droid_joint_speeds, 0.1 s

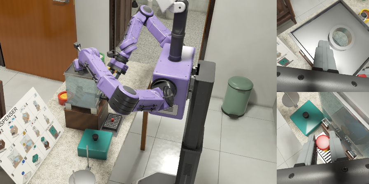R joints 121 33 79 132 71 54 32, 367 68 288, 32 56 -76, 87 -49 0, 28. L joints 147 58 53 120 104 52 -10, 502 122 373, 46 -53 -71, -75 -66 0, 0. Torso joints 818. Base. Camera -57 1389 1206, 16 -80 -57, -97 -23 5

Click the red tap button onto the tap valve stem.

[-0.02, -0.01, -0.03, 0.02, -0.06, -0.02, 0.05, 1.00, 0.00, 0.00, 0.00, 0.00, 0.00, 0.00, 0.01, 1.00, 0.000, 0.000, 0.000, 0.00]
